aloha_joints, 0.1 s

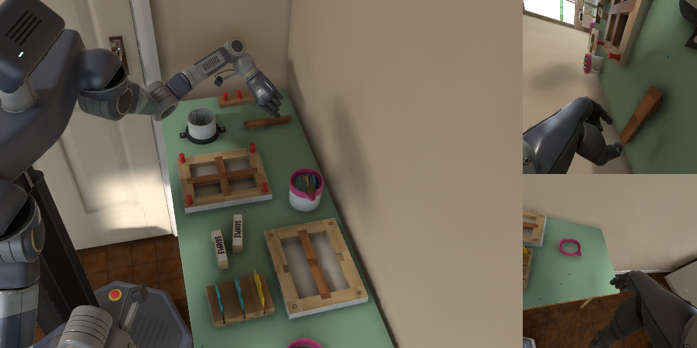R joints 73 45 -47 119 48 -108 22, 406 -334 184, -8 16 -98, 97 -20 -11, 96, tips 15 -12 123, 21 106 124, 4 106 125, -13 107 122, -28 104 102. L joints 82 53 -33 46 77 -87 -135, 420 639 59, 56 27 -79, -44 90 -1, 22, tips 15 -21 124, 15 -72 125, 6 -44 74, -10 -40 66, -21 -39 60. Torso joints 584. Base. Camera 642 -655 1163, -14 66 -73, 98 22 2
[1.428, 0.930, -0.570, 0.807, 1.340, -1.527, -2.356, 0.23, 0.015, -0.021, 0.124, 0.015, -0.072, 0.125, 0.006, -0.044, 0.074, -0.010, -0.040, 0.066, -0.021, -0.039, 0.060, 1.268, 0.783, -0.823, 2.070, 0.835, -1.885, 0.376, 1.00, 0.015, -0.012, 0.123, 0.021, 0.106, 0.124, 0.004, 0.106, 0.125, -0.013, 0.107, 0.122, -0.028, 0.104, 0.102, 0.584, 0.000, 0.000, 0.000]

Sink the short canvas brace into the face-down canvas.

[1.425, 0.931, -0.571, 0.799, 1.337, -1.527, -2.365, 0.23, 0.016, -0.021, 0.124, 0.015, -0.072, 0.126, 0.006, -0.044, 0.074, -0.010, -0.040, 0.066, -0.021, -0.039, 0.060, 1.268, 0.783, -0.824, 2.071, 0.835, -1.886, 0.376, 1.00, 0.015, -0.012, 0.123, 0.021, 0.106, 0.124, 0.004, 0.106, 0.125, -0.013, 0.107, 0.122, -0.028, 0.104, 0.102, 0.584, 0.000, 0.000, 0.000]
